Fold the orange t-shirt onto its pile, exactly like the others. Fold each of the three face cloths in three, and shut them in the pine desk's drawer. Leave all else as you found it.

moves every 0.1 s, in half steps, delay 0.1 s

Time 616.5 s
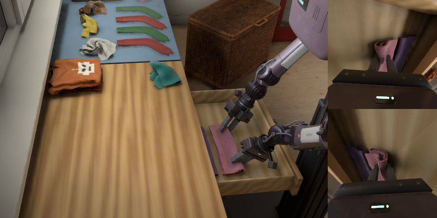C541 R570763522448581471582556512022e650645542 L576763480442581512418443488023e620657413

R524498502502500496500 L525498504502500496500
R528498504500500494500e514490495 L528498504500500494500
R528496504502500493500 L525496504502500493500
R521494502502500493500 L524494502502500490500e498498486
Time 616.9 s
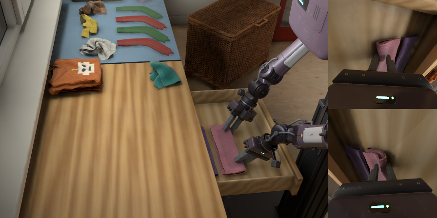C541 R575762523451583472584553512022e652643542 L581762481445583513416446488023e621657412

R521492502502500490500 L521494502502500490500e496498484
R513488502502500490500 L513490502500500492500
R507482502500500492500 L508482500500500492500
R506472500500500492500 L503470500503500492500
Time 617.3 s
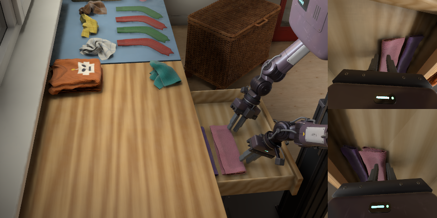C541 R579761523457586473587548513022e655641542 L585761482451586513413452487023e621657409

R503462500502500493500 L501462499502500493500
R503454497502500493500 L501454499502500493500
R501452499502500493500 L501452499502500493500
R500470500 L500470500
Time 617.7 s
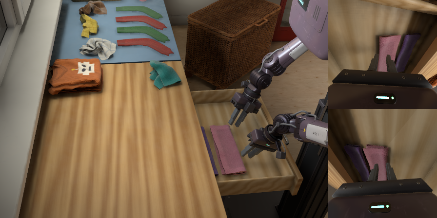C541 R579753523462589474590542513022e659637542 L585753482456589515410458487023e621655402

R500490500
hold
hold
L501498499
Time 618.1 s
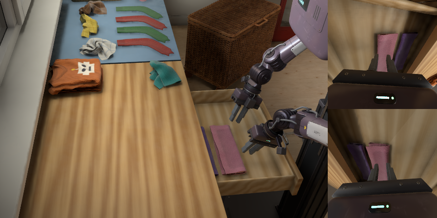C541 R579749523464589474590541513022e661635543 L585749482458589515410459487023e621655400

hold
hold
R499500499
R499500499499500499500
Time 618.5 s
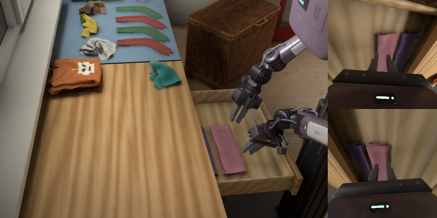C541 R579749523464589474590541513022e661635543 L585749482458589515410459487023e621655400

hold
hold
R501500499
R500486500503500500500 L499486499500500497500
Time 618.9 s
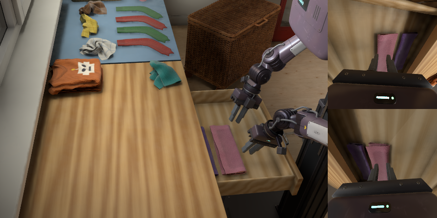C541 R579749523464590474591540513022e661635543 L585749482458589515410459487023e621655400

R497460506e519482494 L494462497503500494500
R494444511504502502500 L487446495504502493500
R491442517506502500500 L485444495504502493500
R485444522506502500500 L479446495504502493500
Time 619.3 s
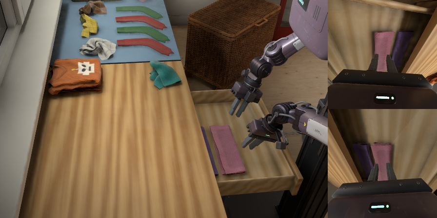C541 R578740525464590476591540513022e664632542 L584740481462591517408464487023e621653395

R481448526506502500500 L473448495506502495500
R479452528506502500500 L470450495506502495500
R478454529506504500500 L470454495506502492500
R472454534508504500500e500498503 L463456496507502490500
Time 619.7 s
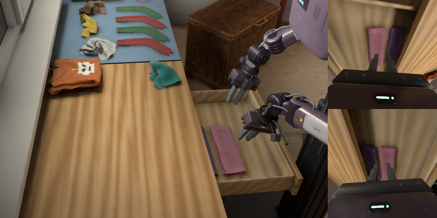C541 R573728532463591482591539513022e667628545 L577728480467592522406470487023e622649387

R463456543510504499500 L455458496507500490500
R453458549511504500500 L445460494509500492500
R443458556513504499500 L438462492510502490500
R440462562513506499500 L432462492509502489500
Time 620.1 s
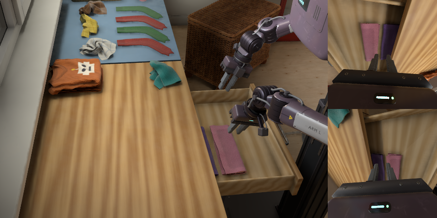C541 R563718543463593491592538514022e664631548 L565719479474592528404477485023e628651390

R437466562511506500500e460538516 L431466491507502490500
R437470559511504500500e456540514 L432472489509502492500e482524563
R442476555513504499500e451538518 L435476489510502490500e468520563
R443480551513506499500e451534518 L439476491510502490500
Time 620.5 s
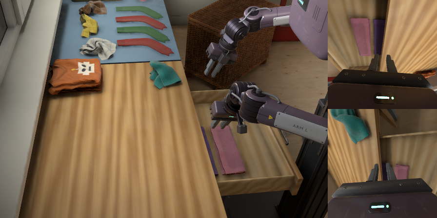C541 R551712554463593499592536514022e657637551 L551713477480592534402484485023e627655400

R445484546511506500500e453530517 L442478494510502493500
R448486544513504502500e454526518 L445482494511502495500
R449486542513504502500e453522520 L444482493511502495500
R448488541511504500500 L444482493511502495500
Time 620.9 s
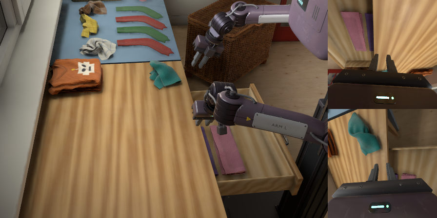C541 R539709565463593509593535514022e646644555 L538709476485590542402491485023e617657410

R446490539511504500500 L444484493510502496500
R446492537511504500500 L444488493511500498500
R448492535513504502500 L444492493513500496500
R461494526510504502500 L458494496510500496500
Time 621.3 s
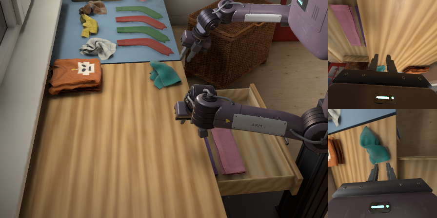C541 R526708574464591518593534514022e635648560 L525706474489586549401495485023e605655414

R484496512 L482494498
hold
hold
hold
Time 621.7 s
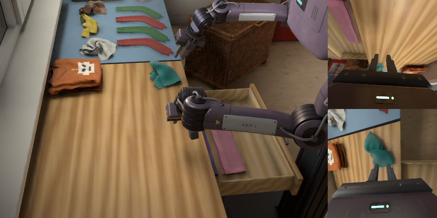C541 R522707576464591521593534513022e631648564 L521705474490585552401497485023e599653414

hold
L500500497
L500502497
L502502496
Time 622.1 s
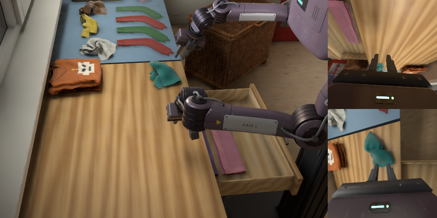C541 R522707576464591521593534513022e631648564 L520705474490585552401497485023e599653414

hold
L503498497
hold
R501502499499498499508 L501498499
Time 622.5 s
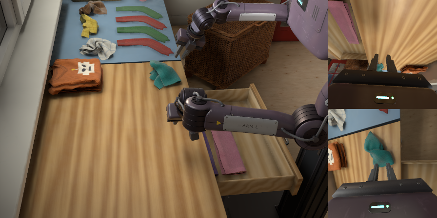C541 R523707576464591521593534513022e631648564 L521706474490585552401497485023e599653414

R502518496496492493500
R502534493492484486514
R504540493489482483500
R504538493489482483507
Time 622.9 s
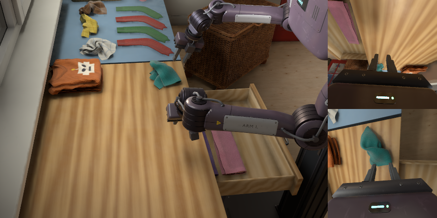C541 R523713576469594515594528520036e627650561 L520706474490585552401497485023e599653414

R503536494489480483500
R503534494489480483503
R503532497491484484500e448508491
R503532497493488487500
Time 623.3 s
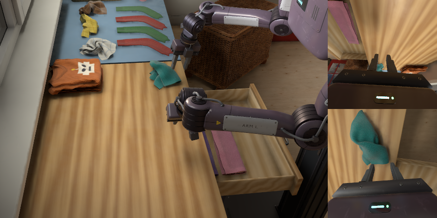C541 R523721575480598503593518531046e616653558 L520706474490585552401497485023e599653414

R503530497495492491500
R503526500497494494500
R503526500499496496500
R501526499497496497504
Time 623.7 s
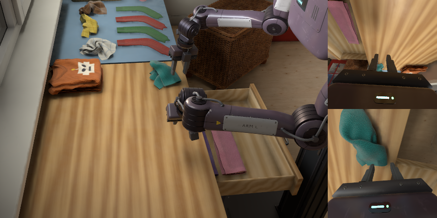C541 R523729575487599498592512537046e609653560 L520706474490585552401497485023e599653414

R501522499496496496500
R501518499497496497500
R501510499499496499500
hold
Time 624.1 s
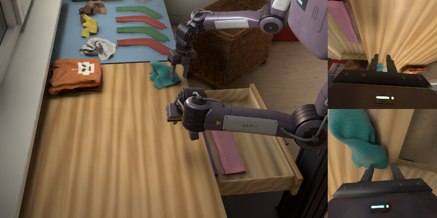C541 R523733575490599496591511539050e607653561 L520706474490585552401497485023e599653414

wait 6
R503498497
hold
hold
hold
R501500499
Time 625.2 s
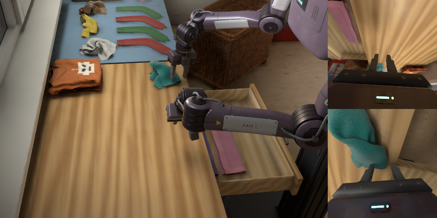C541 R523733575490599496591511540050e607653561 L520706474490585552401497485023e599653414

R501504499
R501508499
R501508499
R501508499
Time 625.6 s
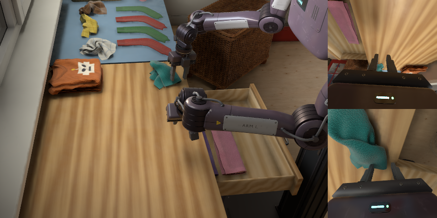C541 R523735575490599495591511540050e607653561 L520706474490585552401497485023e599653414

R503508500
R503510500501502499500
R503510500
R501508499
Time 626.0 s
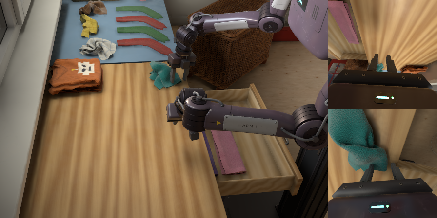C541 R523737575491599496592510539050e606652562 L520706474490585552401497485023e599653414

R501506499
hold
hold
R500498497500498500493
R497498494500498500486
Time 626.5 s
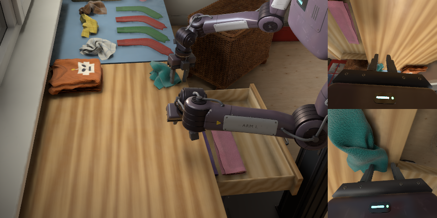C541 R523739575490599496592510539050e606652562 L520706474490585552401497485023e599653414

R495498494
R495498494500500500479
R493496496
R494496497500500500480
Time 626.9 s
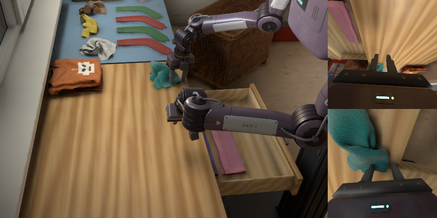C541 R521738574490599496591510540035e604652562 L520706474490585552401497485023e599653414

R496498496
R496498496500500500492
R495498494
R495498494500500500493
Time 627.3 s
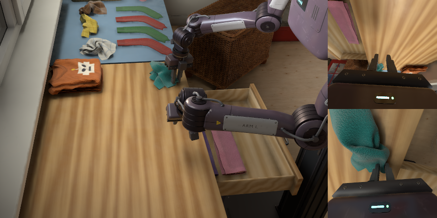C541 R520738573491599496591510540015e603652562 L520706474490585552401497485023e599653414

R495498494500500500493
R496498496
R497498497
hold
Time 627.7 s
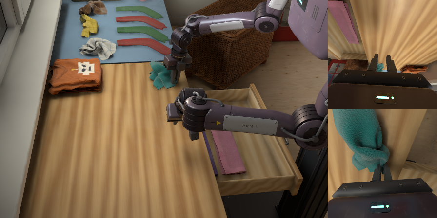C541 R519738573491599496591510540007e602652562 L520706474490585552401497485023e599653414

hold
hold
hold
R501498499e492490524
Re487480542
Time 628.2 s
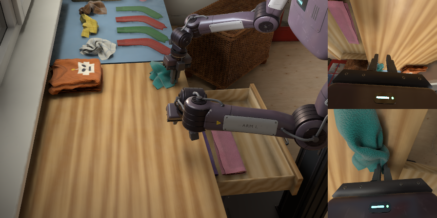C541 R518738572491599496591510540007e602652561 L520706474490585552401497485023e599653414

Re486476546
Re485474542
Re483472541
Re480472540
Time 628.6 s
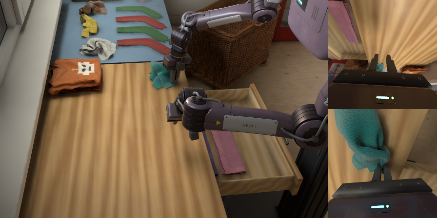C541 R518738573491599496591510540007e600647571 L520706474490585552401497485023e599653414

Re478472537
Re478470535
Re476468530
Re475468529
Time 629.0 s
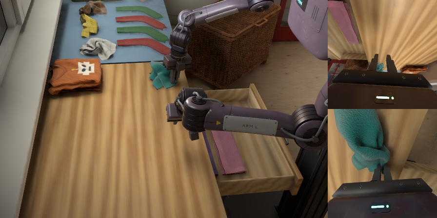C541 R518738573491599496591510540007e596641580 L520706474490585552401497485023e599653414

Re472468526
Re474470522
Re474470519
Re473470518
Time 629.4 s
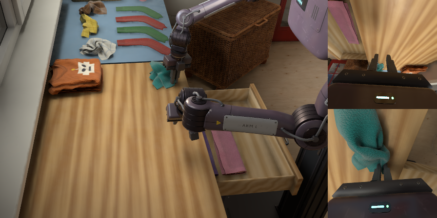C541 R518738573491599496591510540007e590632587 L520706474490585552401497485023e599653414

Re473472515
Re473472512
Re471474510
Re473474509
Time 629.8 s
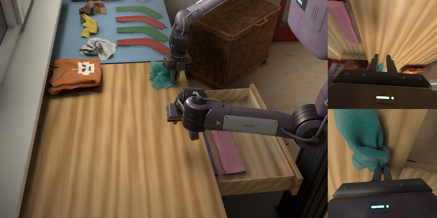C541 R518738573491599496591510540007e586627590 L520706474490585552401497485023e599653414

Re474476505
Re474476502
Re474478502
Re474478502
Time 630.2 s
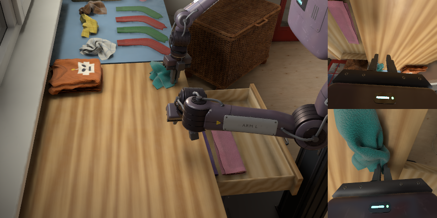C541 R518738573491599496591510540007e581621592 L520706474490585552401497485023e599653414

Re475480499
R501488499e482478501 L503498492503500500500
R501468499e495476510 L506498475508502500500
R503452497e504472516 L510498461513502502500e507498466
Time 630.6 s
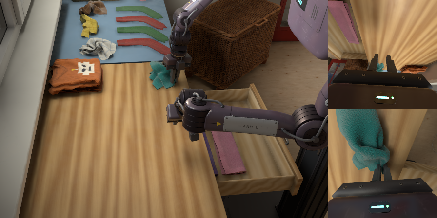C541 R518735573491599496591510540007e577614594 L521706472490583554401497486023e600653412

R502446496 L510496458513500502500e506494453
R502444496 L510494458514500500500e503490453
R500444494 L507496461514500500500e501490455
R500446494499502499500 L507496463514500500500e501488455
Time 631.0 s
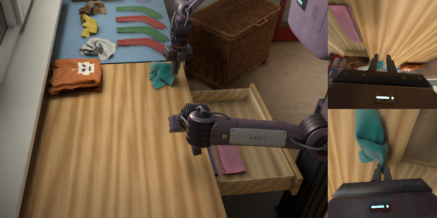C541 R518725572490599496591510540007e578609597 L522705464490578562401498486023e601652405

R499444493496504498500 L508496465514500500500e501488458
R499442490496504498500 L508496462513500502500e503486459
R502440487496504496500 L510496464513500502500e501484460
R502440484496504496500 L508496465514502500500e498482463
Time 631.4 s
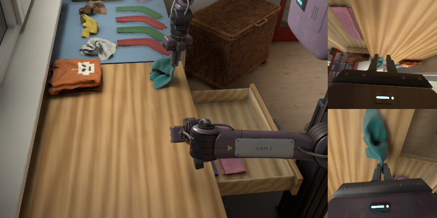C541 R518711570492599493593510537007e581601601 L524704455489571570401499486023e603649393

R501440480494504497500 L507496466514502500500e495482466
R501440477494504497500 L505494468514500500500e498482466
R499440476494504497500 L507494469513500502500e500482467
R501442475494506497500 L507494469513500502500e498480469
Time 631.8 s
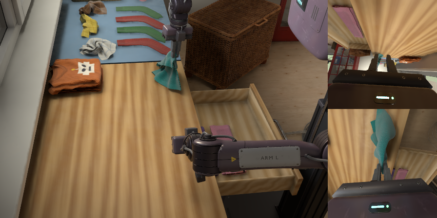C541 R517700566494599490594509534007e582598602 L524704449489564576401500486023e603646387

R501444472495506494500 L507494469513500502500e497480470
R500444467495504494500 L507492466513500502500e497480473
R501444460494504497500 L507490466513500502500e495480474
R502442452494504497500 L507490469513500502500e494478476
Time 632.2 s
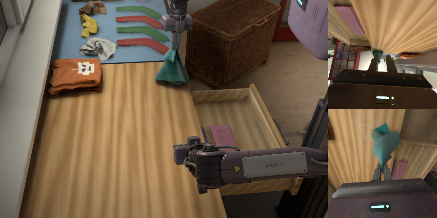C541 R517687560496599486595508530007e581595602 L525702442488556582401500486023e604642380

R500440445494504497500 L507492469511500503500e492478477
R501440436494504497500 L507492469511500503500e492480480
R501442431496506496500e465502483 L507492472513500502500e489484486
R501446428496506496500e458494482 L506492475513500502500e488488490
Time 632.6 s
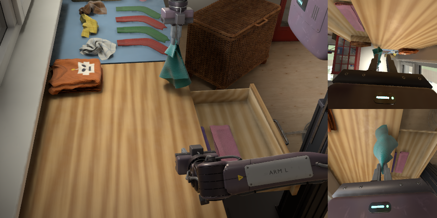C541 R517675547498598482596507526007e579595601 L526701436488549587401500486023e603637374

R501450425494504497500e455486479 L506492478511500500500e488488493
R504454425493504496500e455482479 L506492480511500500500e486488494
R505460429493504496500e455482476 L506492483513500502500e483490497
R504470434496504496500e457482475 L505494487511500503500e480492499
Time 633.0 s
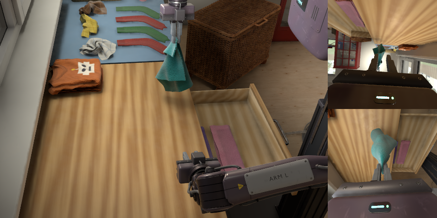C541 R517663529501597478597504522007e568591596 L527699430487539591401500486023e601634372

R505478438497504497500e460480475 L503496492510500502500e482492501
R505482441496504498500e464478476 L503498494507500502500e482494501
R505484444496502498500e465478475 L504498496504500502500e486494500
R505486444496502498500e464476471 L503498497503500500500e489494500
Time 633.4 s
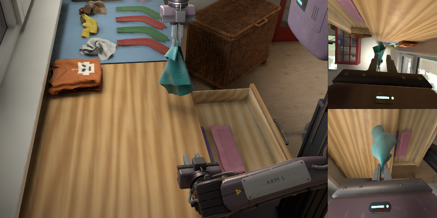C541 R517660517502597476598503519007e562587593 L527699429487534593401500486023e599633372

R506486442496502498500e466472469 L503498497e490498501
R506488445497502497500e467476468 Le491498503
R506488445497502497500e466486469 L503498500501500501500
R505490446496504498500 L504498499
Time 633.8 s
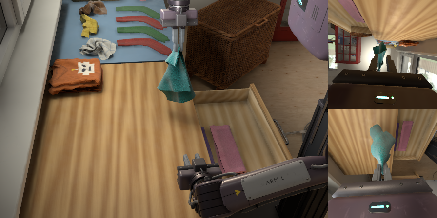C541 R518657505503596473598502518007e555582587 L527699428487533593401500486023e599632371

R506490448 L503498500503500500500
R507492449497502500500 L503498500
R507494449496502498500
R507494449497502497500
